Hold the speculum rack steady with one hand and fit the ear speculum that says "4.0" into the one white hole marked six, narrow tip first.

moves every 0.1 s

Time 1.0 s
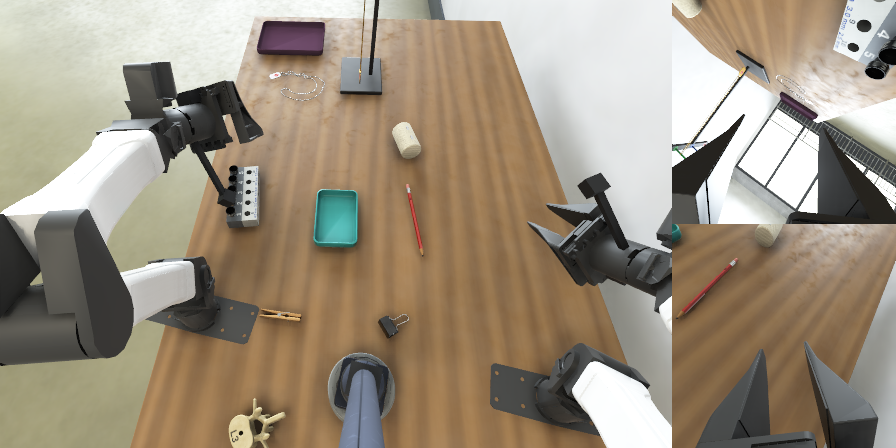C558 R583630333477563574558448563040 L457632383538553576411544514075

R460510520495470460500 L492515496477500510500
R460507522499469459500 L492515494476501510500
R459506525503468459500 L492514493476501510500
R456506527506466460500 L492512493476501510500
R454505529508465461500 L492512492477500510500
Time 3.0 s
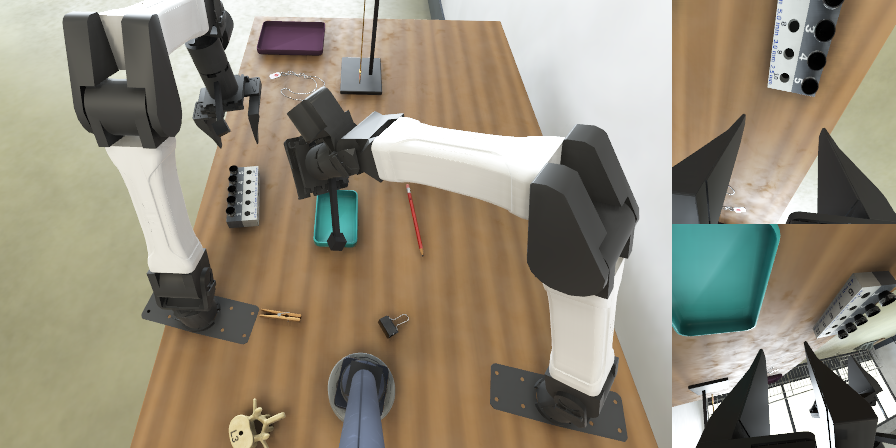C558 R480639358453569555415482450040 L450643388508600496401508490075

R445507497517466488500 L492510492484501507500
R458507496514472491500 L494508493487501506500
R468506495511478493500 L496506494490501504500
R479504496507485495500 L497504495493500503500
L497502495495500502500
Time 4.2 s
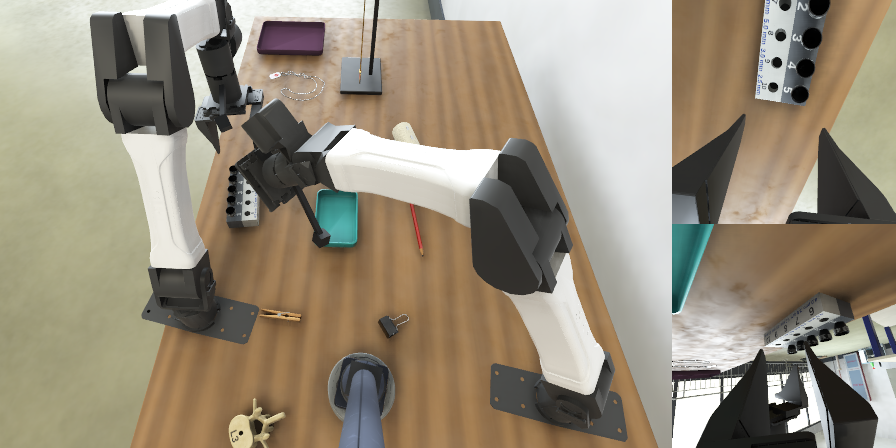C558 R464641357443566549434500425040 L449646387503598482400501491075

L501513498495498502500
L502522497492497503500
L503528496491496503500
L504529495492496502500
L504527494494497502500
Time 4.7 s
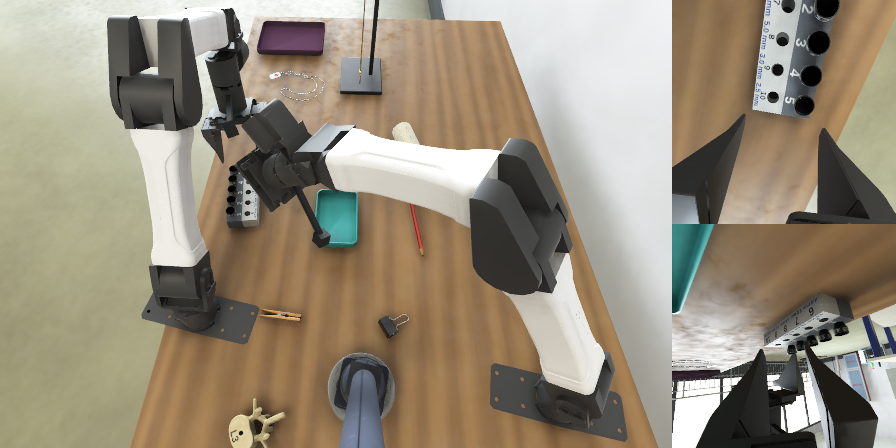C558 R464641357443566549434500425040 L450653385502596473401498489075

L504521493496498501500
L504516494498498501500
L503510494499498501500
L503507495
L502504498500499500500
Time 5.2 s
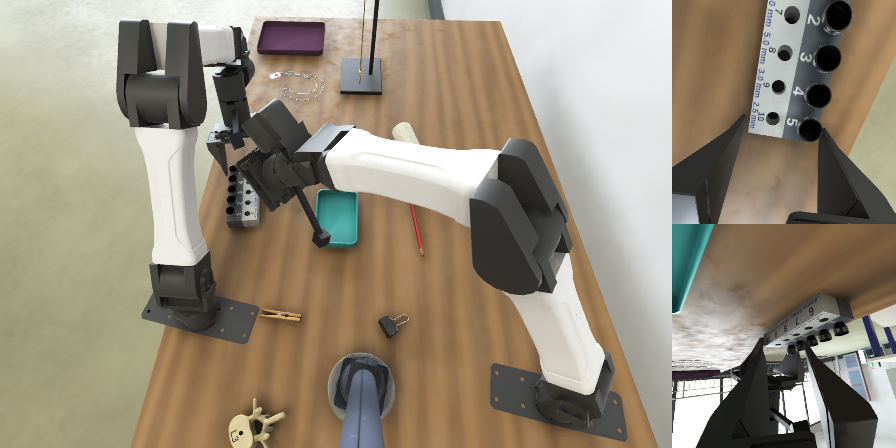C558 R464641357443566549434500425040 L451659382501595468401497488075

hold
L501500502
hold
L501500502501499500481
hold
hold
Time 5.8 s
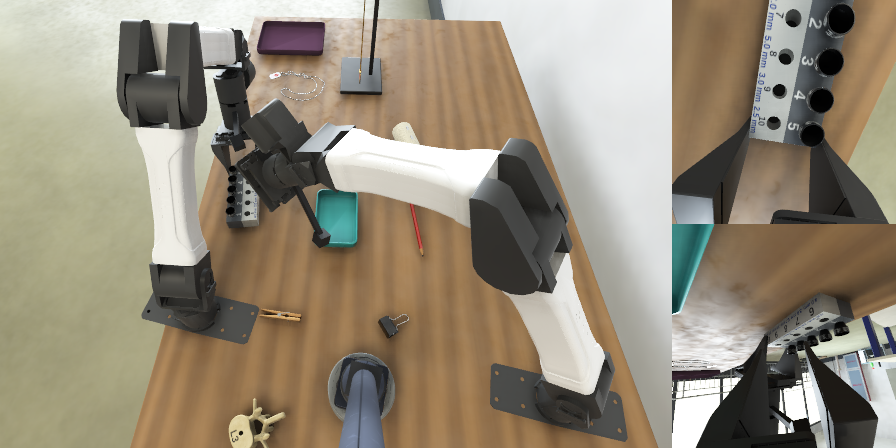C558 R464641357443566549434500425040 L451659381501594467401497487060

hold
L501500502501499500494
hold
hold
R497501501501502501494 L501500502501496500500
R494499503502506502500 L501500502501493500500
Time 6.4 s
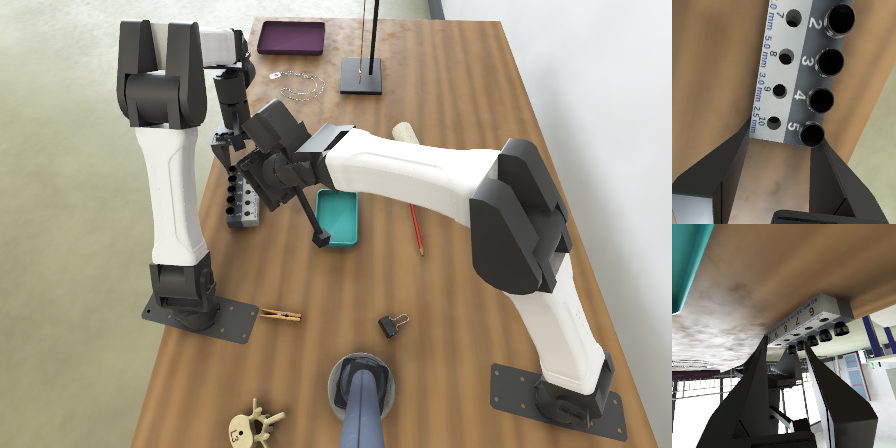C558 R464641357443566549434500424034 L451659382501594467401497487060

R489498503503509504500 L501500502501488500500
R484497502503511506500 L502500503501484500500
R480496500504511507500 L501500503501482500500
R479496500504510507500 L502500503501481500500
R481496499504508506500 L502500503501482500500
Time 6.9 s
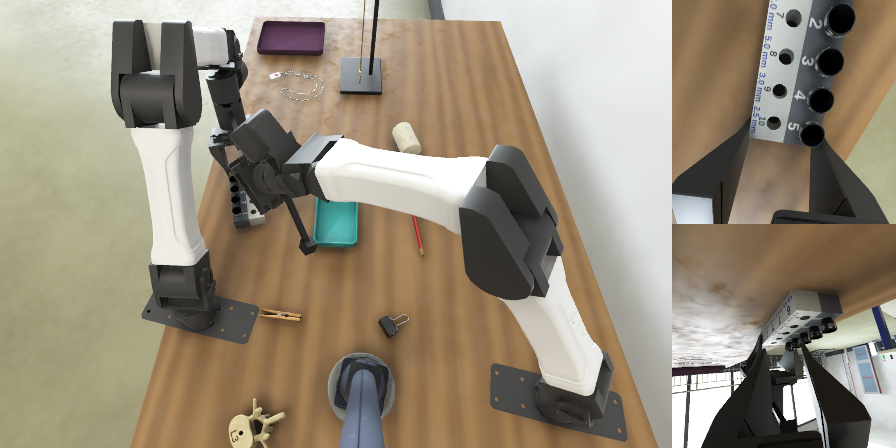C558 R460641355445563555429499430034 L450659382506595468404496473060

R484497500 L503500503501485500500
R489498501 L503500504501489500500
L503500503
hold
hold
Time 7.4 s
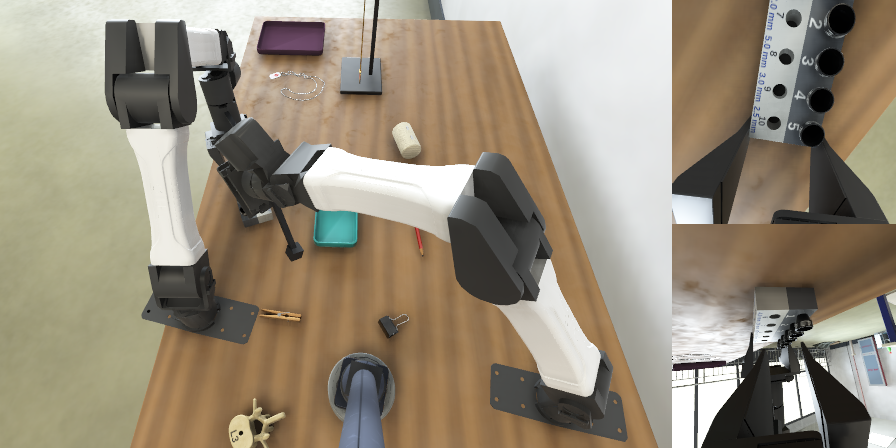C558 R456640354445560559426499433034 L450659382509594468408496462060

R490499498501495502500
R482500494501488502500
R476503493501485503500
R474505494501485503500
R479510496
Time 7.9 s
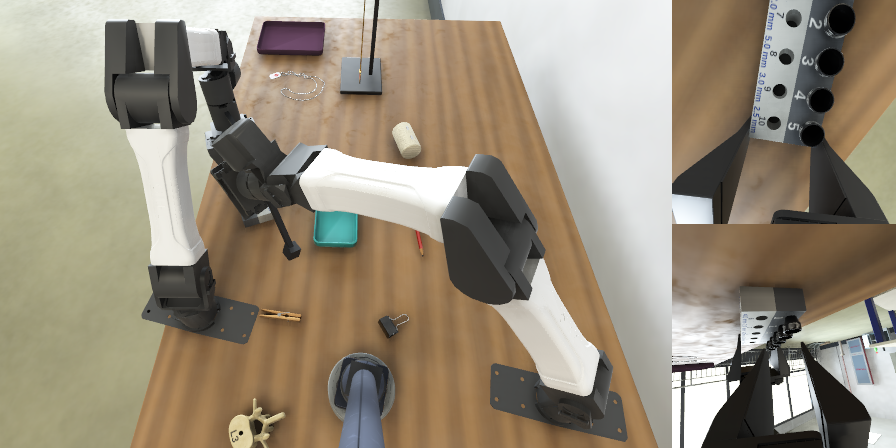C558 R451641353440559554432498427034 L450659382509594468408496461060

R486514497
R492515498500496501500
R496514499
R497512499
R498509499500499500500
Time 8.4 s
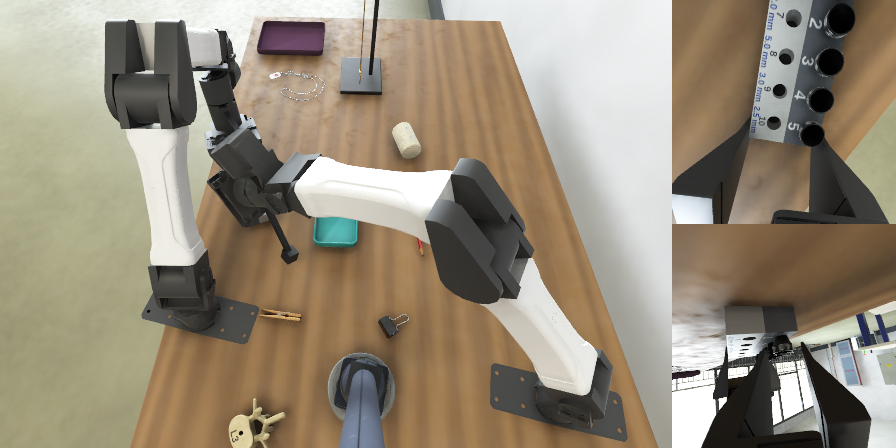C558 R449646352437559550436497423034 L450659382509594468408496461060

R498506499
hold
hold
R498502500501499500480
hold
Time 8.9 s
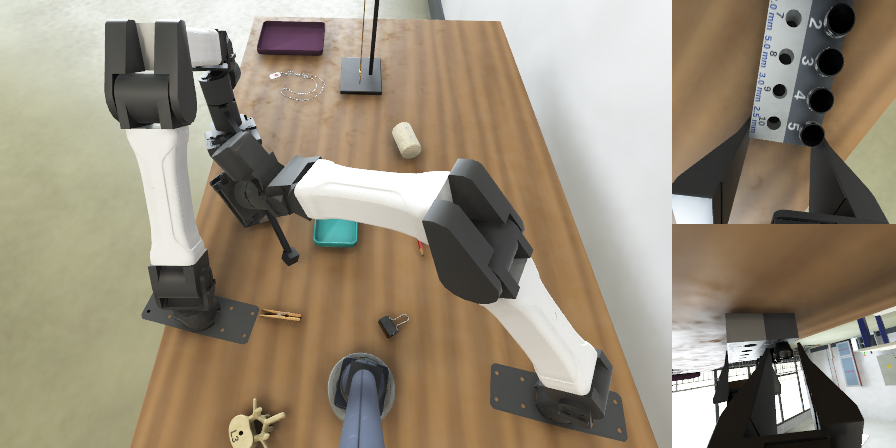C558 R449647352437559550436497423019 L450659382509594468408496461060

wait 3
R498502500500499501495
hold
hold
R501497498499499499500
R503492497499499498500
R504484498
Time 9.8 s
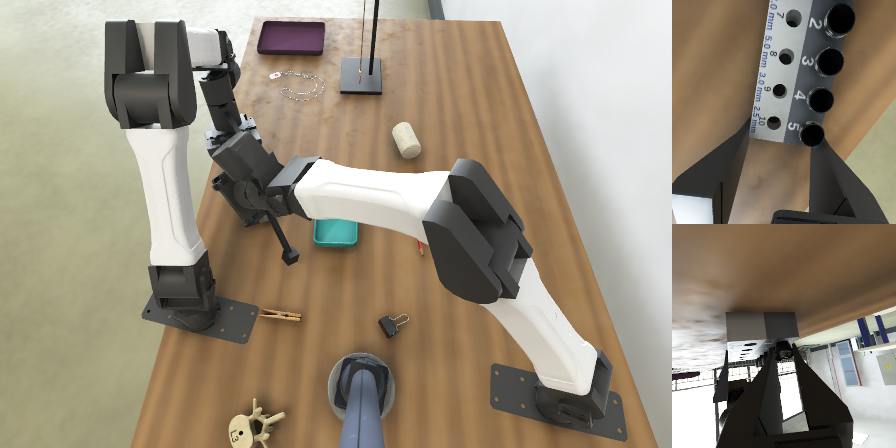C558 R449647353437559550436497423018 L450659382509594469408496461060

R504478499
R507476502500498500500
R511477505501498501500
R516486505501498501500
R519494506
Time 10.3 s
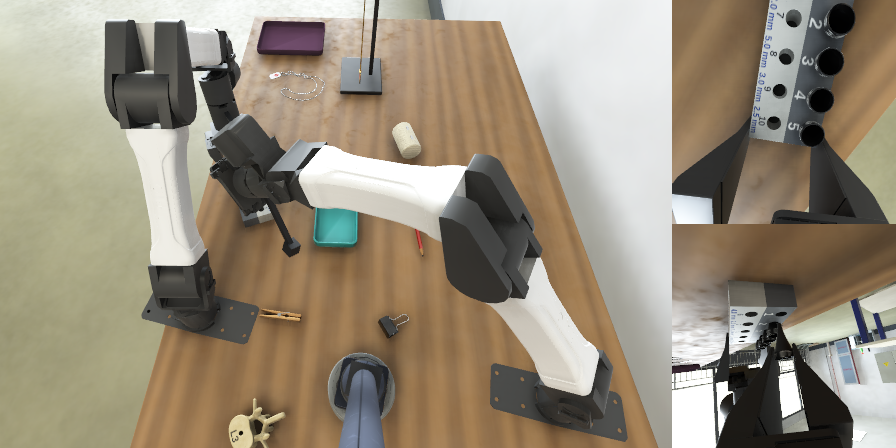C558 R452639354436558551436497423018 L450659382509594469408496461060

R515500505
R509500503501498501500
R503498502
hold
hold
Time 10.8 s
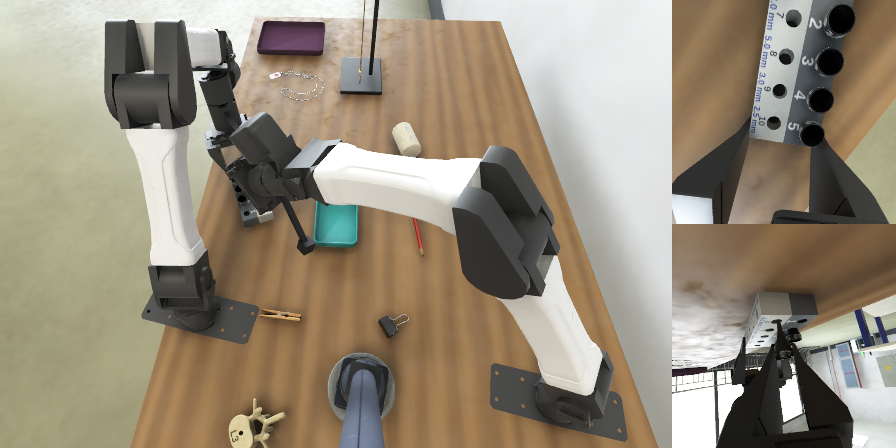C558 R457641355437560550436498423018 L450659382509594469408496461060

R497493503502499504500
R497493505503499506500
R498497505
R497500504502499505500
R495502503
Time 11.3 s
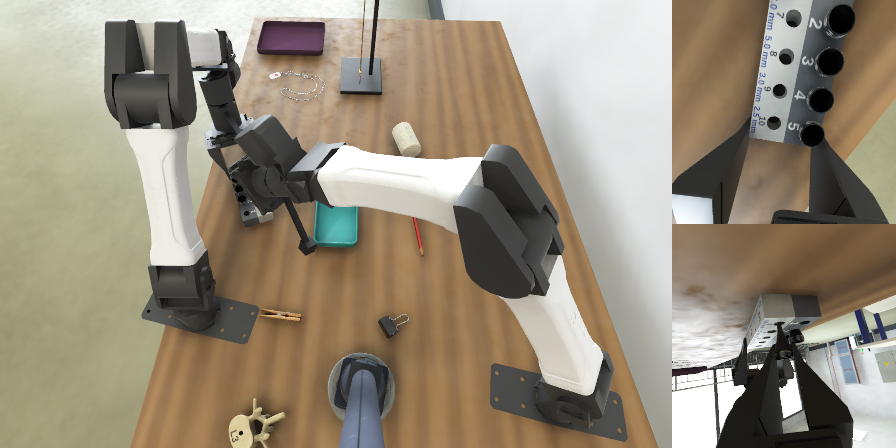C558 R457642356436558550436497423018 L450659382509595469408496461060

R495503502
R495506501
R496508501
R497509501
R497509501
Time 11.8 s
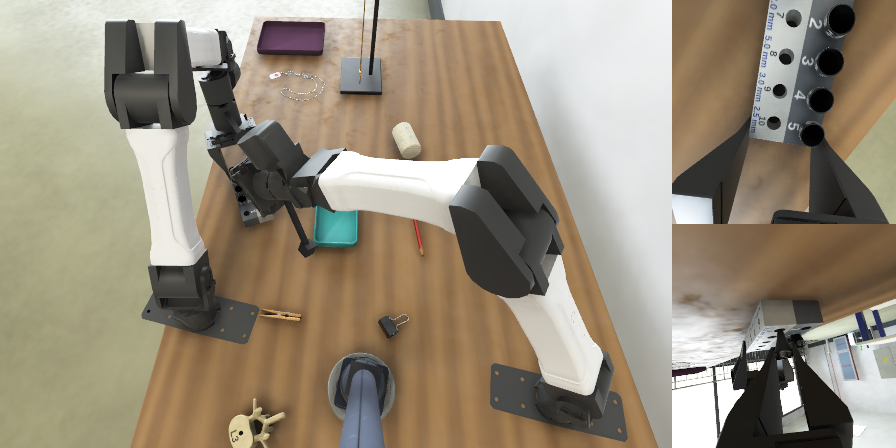C558 R457645356435556551437496423018 L450659382509595469408496461060

R498509500500500501500
R498507500
R498505500
hold
hold
